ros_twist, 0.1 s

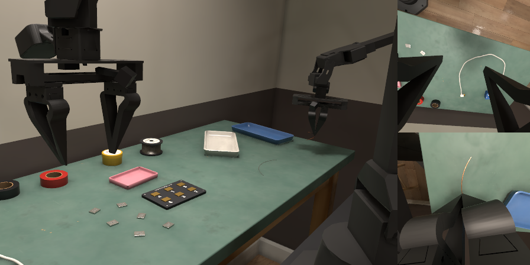R 365 -108 69, 0 0 -100, 93 35 0, 0. L 340 698 210, -6 4 -100, -1 100 5, 66. Camera -19 954 358, 58 -76 -28, -78 -62 5

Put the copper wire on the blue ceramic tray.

right_twist: {linear: {x: 0.000, y: 0.000, z: 0.014}, angular: {x: 0.00, y: 0.00, z: 0.00}}
right_gripper: {position: 0.000}
left_twist: {linear: {x: 0.000, y: 0.000, z: 0.000}, angular: {x: 0.00, y: 0.00, z: 0.00}}
left_gripper: {position: 0.066}
